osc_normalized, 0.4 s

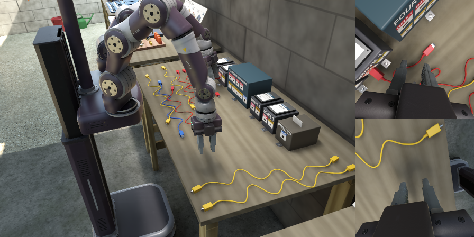R 311 -402 92, -2 -8 -100, -99 11 1, 32. L 568 138 83, 19 -28 -94, -83 -56 -1, 32. Base. Camera 29 -1123 732, 21 81 -55, 96 -29 -6

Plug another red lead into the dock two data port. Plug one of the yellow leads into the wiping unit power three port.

[-0.062, -0.196, -0.034, -0.037, 0.006, -0.453, 0.32, 0.011, -0.087, -0.018, 0.027, 0.010, -0.287, 0.32, 0.000, 0.000, 0.000]
